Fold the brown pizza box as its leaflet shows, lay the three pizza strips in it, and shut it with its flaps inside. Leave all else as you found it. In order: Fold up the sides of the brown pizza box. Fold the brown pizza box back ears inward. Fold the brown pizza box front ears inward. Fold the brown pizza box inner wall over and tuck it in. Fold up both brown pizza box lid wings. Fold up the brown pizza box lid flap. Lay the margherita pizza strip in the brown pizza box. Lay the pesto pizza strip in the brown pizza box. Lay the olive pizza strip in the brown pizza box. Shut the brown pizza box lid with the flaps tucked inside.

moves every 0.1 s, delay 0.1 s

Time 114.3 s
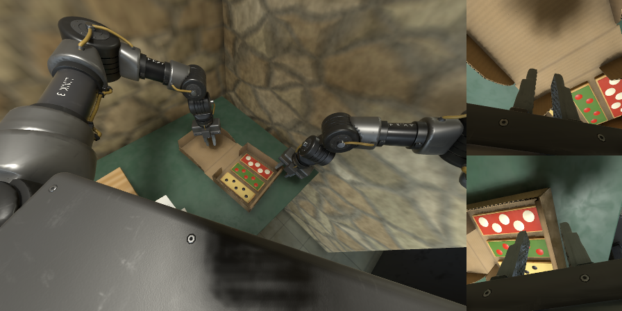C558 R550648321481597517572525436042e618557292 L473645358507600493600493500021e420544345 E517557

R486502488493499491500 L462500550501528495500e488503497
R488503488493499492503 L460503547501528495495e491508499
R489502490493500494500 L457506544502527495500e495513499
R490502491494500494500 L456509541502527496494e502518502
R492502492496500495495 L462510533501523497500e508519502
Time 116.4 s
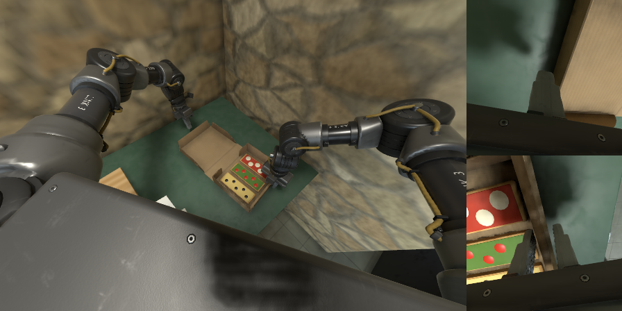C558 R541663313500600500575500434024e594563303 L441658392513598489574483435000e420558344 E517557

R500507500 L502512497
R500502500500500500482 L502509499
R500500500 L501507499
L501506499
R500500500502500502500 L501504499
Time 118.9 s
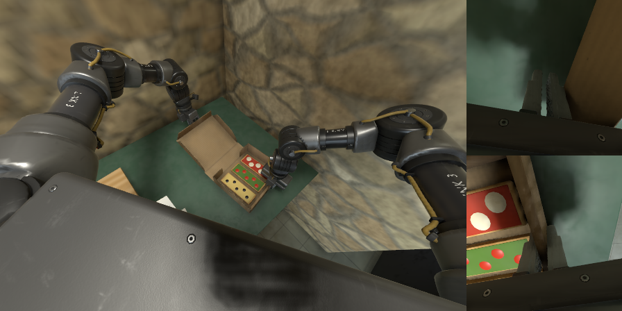C558 R542666313500600500575500434009e594566303 L450651384513598489574483435008e415555344 E517557

L519445482500500500540
L523451479
L526458477498500500539
L530466474497500498500
L529474475496500496500
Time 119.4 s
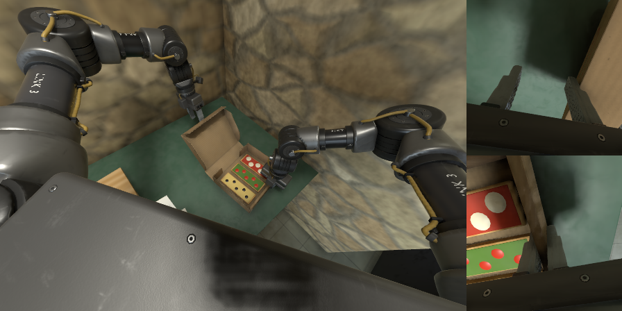C558 R542666313499600500575500434009e593566303 L461625374513598488574482435065e410539342 E517557

L518486484
L507494494498500498500
L501499499
hold
R500499500500500500514 L501501499499500499520
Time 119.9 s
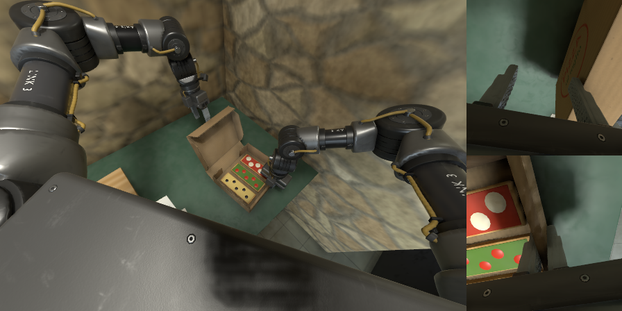C558 R542666313500600500575500434009e593566303 L468620368517597485573477435068e410536341 E517557

R501499499500500500513 L505504497496500496500
R501497499500500500517 L508508494493500492538
R500486500 L505515496492501491500
R499474501500500500519 L500522500493500492524
R498466501 L500528499
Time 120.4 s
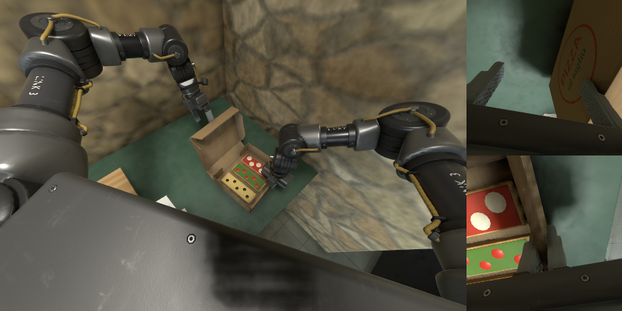C558 R542663313500600500575499434009e593565303 L470624367527593476569464438108e409540341 E517557

R502466498501500502521 L502532497
R517480485505500506500e537484487 L505535495
R531497473510500511518e561502471 L507538494
R528513475512500514500 L508538494e508520503
R517522484511500514524 L508537495
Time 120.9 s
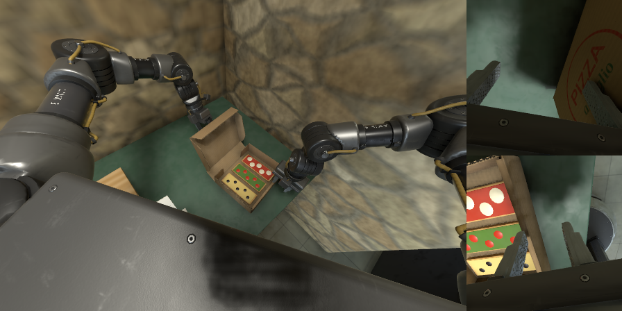C558 R550653306490599510574514434050e608556298 L472643365529592474569461439110e411552343 E517557

R506520494509500511500 L506538495
R498513501508500509515 L504539495
R497510502504500504500 L504531495501500500500
R499508502 L507522495502500501500
L510505493503500503500
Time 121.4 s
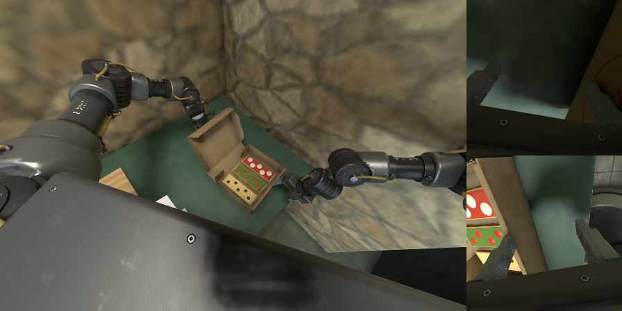C557 R552659304473593524570536438079e628570282 L475661363529592474569461439110e416563344 E517557

L512491491504500505500
L513484489505500505500
L514483488505500506500
L516484487505501506500
L517486485506501507500
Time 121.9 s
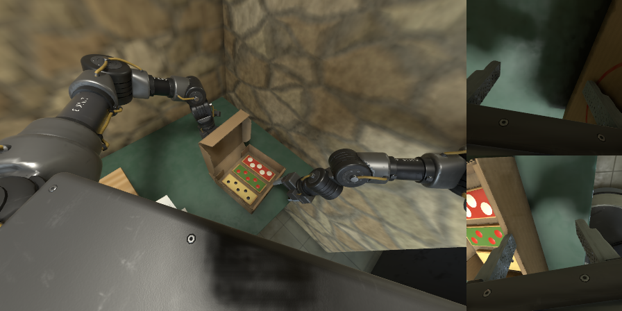C557 R552659305473593524570537438079e629570281 L481656357521596482572472436110e418561344 E517557

L518489484506501507500
L518490484505500506500
L517485485504500506500
L516476486504501506500
L518470485505501506500
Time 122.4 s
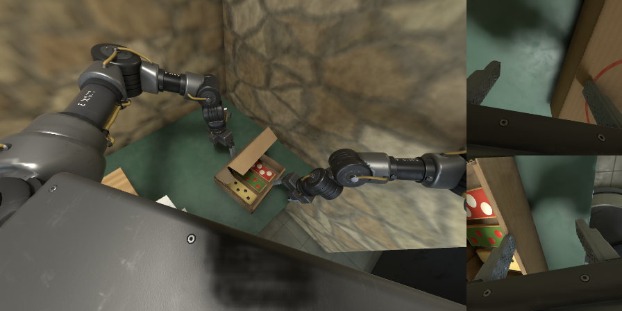C557 R552659304473593524570537438079e628570281 L490649349510599491574487434110e427556346 E517557

L520470483505500506500e531474502
L522477482505500506500e536476501
L521487483505500507500e544477498
L521496482503500505500e540484497
L521502482
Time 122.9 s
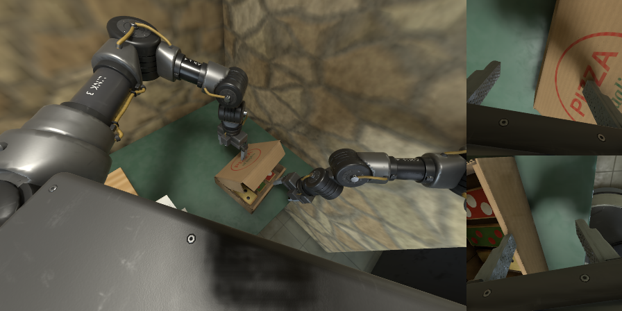C557 R552659305473593524570536438079e628570281 L500638340499600501575502434110e444544347 E517557

L520506482
R500506500 L519508484
R502500499 L515509488
R503493498 L511509492
R498492502 L506507495
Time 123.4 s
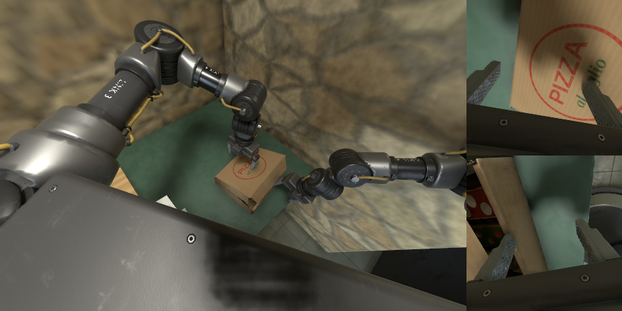C558 R552659304473593524570536438079e628570281 L509641332498600501575503434110e458545345 E517557

R492493506 L502506497
R489497508 L500505499
R488497510 L501507499
R492497508 L502511497
R498498503 L503514497
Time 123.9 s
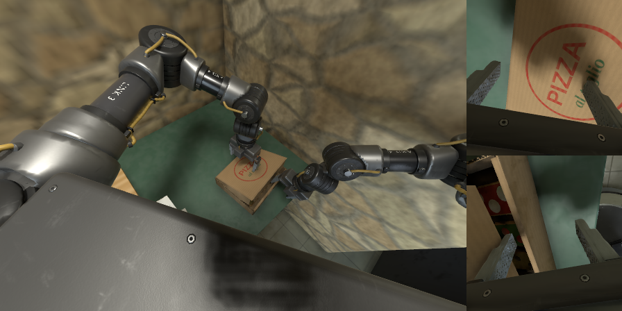C558 R549657307475594522571534438079e624568286 L511643331499600501575501434110e459547345 E517557

R505499496 L503514497
R510499490 L502515497
R512497489 L502516498
R512497489 L502515499
R508498493 L501513499
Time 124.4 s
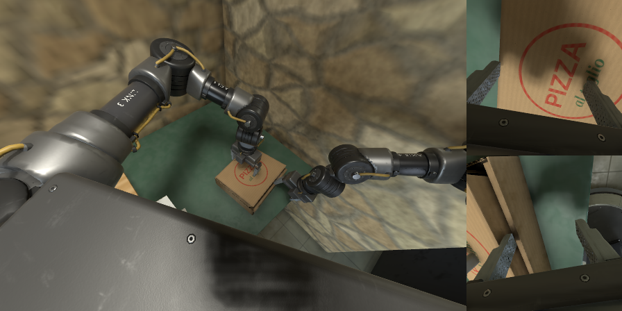C558 R553656303475594523570534438079e627567283 L512651329498600501575502434110e462553344 E517557

L500511499
L500508500
L499506500
R500500500 L499504501
L498502502
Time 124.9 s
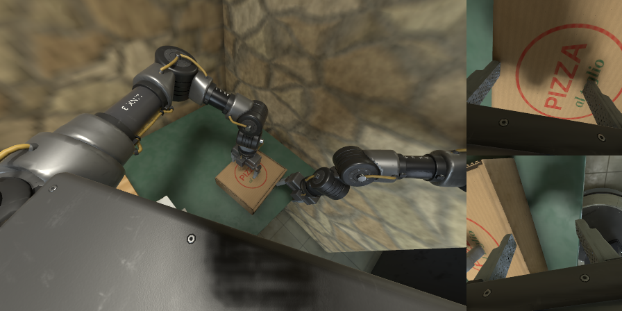C558 R554656302475594523570534438079e630567281 L512655329499600501575502434110e463557344 E517557

L497502503
L496502503
L496502503
hold
hold
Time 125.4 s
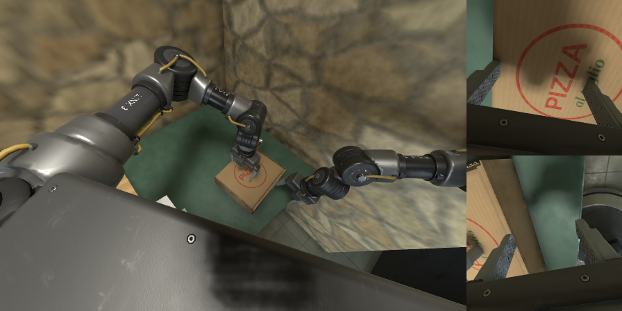C557 R554656302475594523570534438079e629567281 L511655330498600501575502434110e462557344 E517557

hold
R501492500 L498486502
R502484498 L498470502
R505478495 L500456500e495465502
R508478491 L499451499e497455499
R509480491 L500455499e500453496
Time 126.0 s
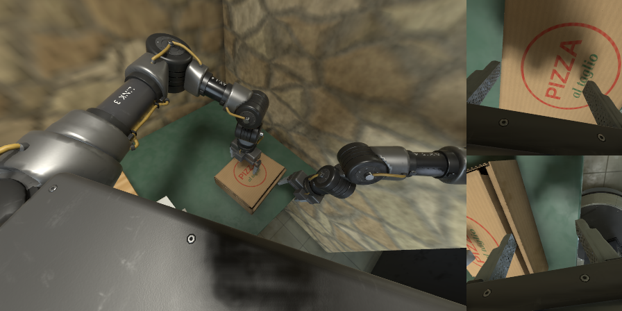C558 R555650301475594523570534438079e631562280 L511645330498600501575502434110e461548344 E517557

R508485493 L500466500e499465496
L500482500e498482498
L500494501500500500500
R500500501
hold
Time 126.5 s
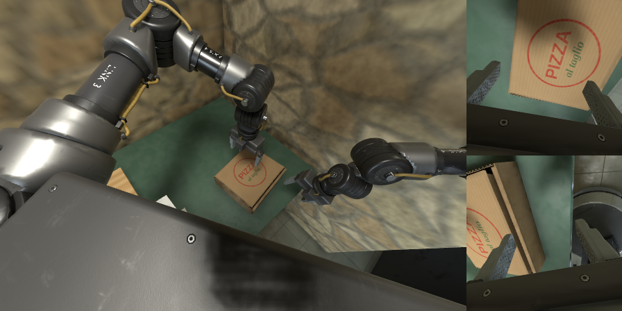C558 R558643298475594523570534438079e634557278 L511630330498600502575503434110e460533343 E517557

L501502499
L505512496
L509524492
L513534489501500501500
L515538489
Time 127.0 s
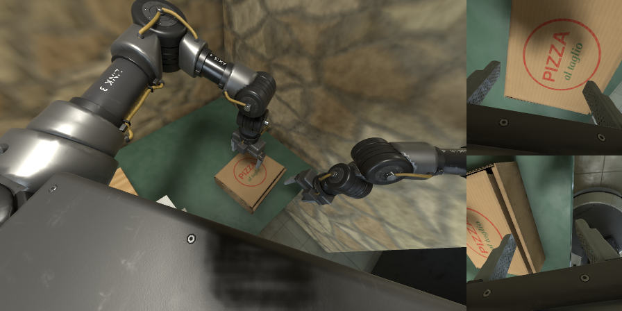C557 R558643299475594523570534438079e634556278 L513635328498600502575503434110e463538343 E517557

L511534491
L506526495
L501520498
L500516499
L500512500
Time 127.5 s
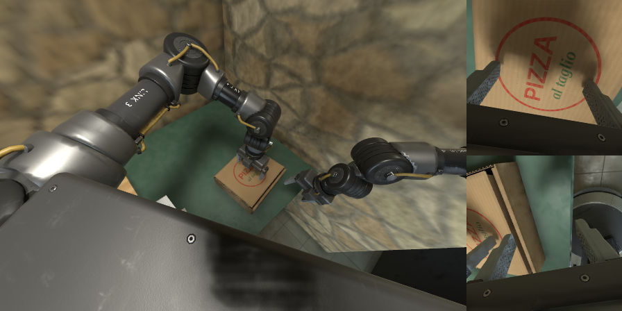C558 R558643299475594523570534438079e634556278 L518651325497600503575504434110e471550342 E517557

L500510500
L500507500
L500505500
hold
L499502500
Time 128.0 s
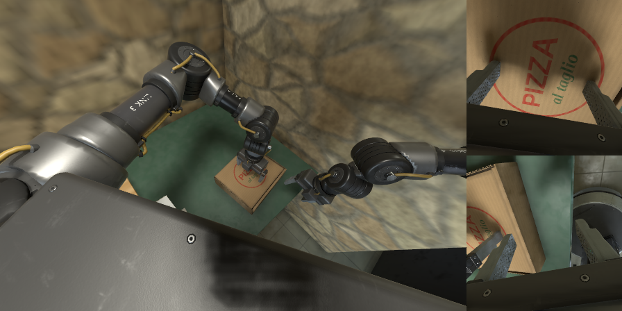C558 R558643299475594523570534438079e634556278 L518655325497600502575504433110e471554342 E517557

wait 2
L499500500
L499499500
L499497500
L500496500
L500495500
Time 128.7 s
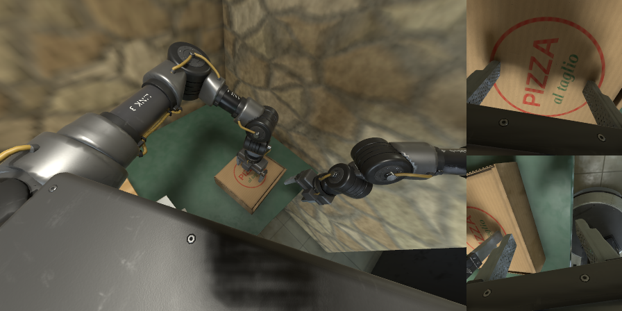C558 R558643298475594523570534438079e634556278 L518655324497600502575504434110e471554341 E517557

L500495500
L500494500
L500491500
L500484500
L499476500
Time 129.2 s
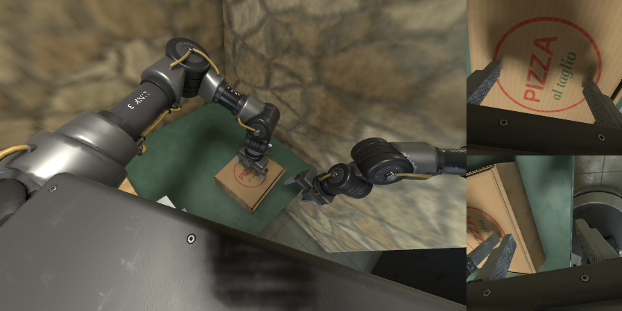C558 R558643298475594523570534438079e634556278 L518652325497600503575504434110e471552342 E517557

L499466501e498471499
L499460501
L500461500
L499469500
L500482500
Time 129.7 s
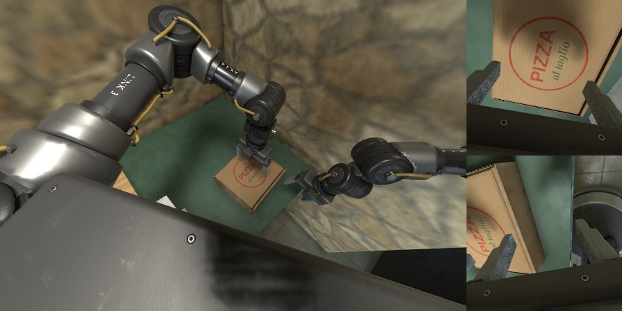C558 R558643299475594523570534438079e634556278 L517634325497600503575504433110e469538342 E517557

L500493500
hold
hold
hold
hold
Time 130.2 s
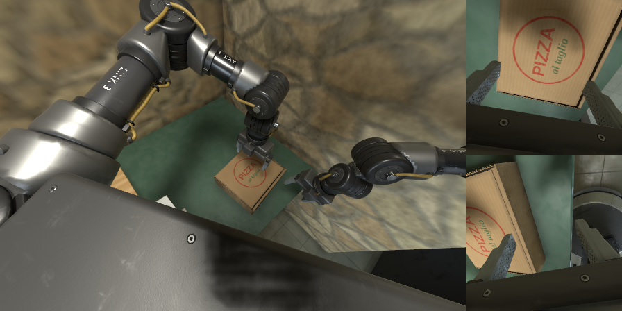C558 R558643298475594523570534438079e634556278 L517630325497600503575504434110e468534341 E517557

hold
hold
hold
hold
hold
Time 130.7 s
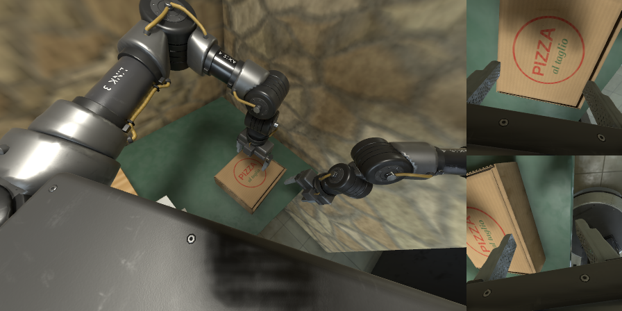C558 R558643298475594523570534438079e634556278 L517630325497600503575504434110e468534341 E517557

hold
hold
hold
hold
hold
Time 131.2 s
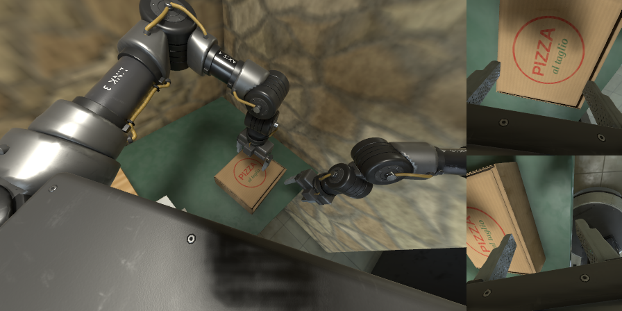C558 R558643298475594523570534438079e634556278 L517630325497600503575504434110e468534341 E517557

done
